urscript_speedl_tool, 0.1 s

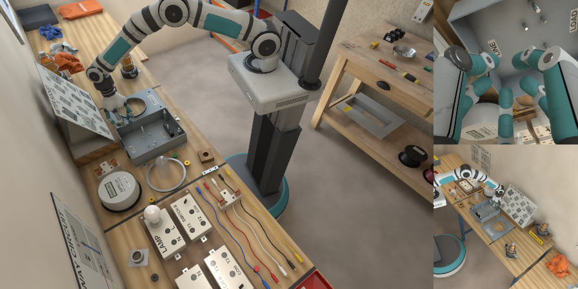R -429 862 825, 18 97 -14, 76 -23 -61, 34, tips 0 -25 147, 24 -8 146, 15 21 146, -15 20 147, -24 -8 147. Base. Camera 1889, 0 78 62, 100 0 0

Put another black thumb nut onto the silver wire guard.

speedl(in_tool([0.000, 0.000, 0.000, 0.00, 0.00, 0.00]), a=5)
rq_move(200)
set_thumb([0.000, 0.000, 0.000])
set_index([0.000, 0.000, 0.000])
set_middle([0.000, 0.000, 0.000])
set_ring([0.000, 0.000, 0.000])
set_little([0.000, 0.000, 0.000])
set_base([-0.025, 0.235, 0.00])
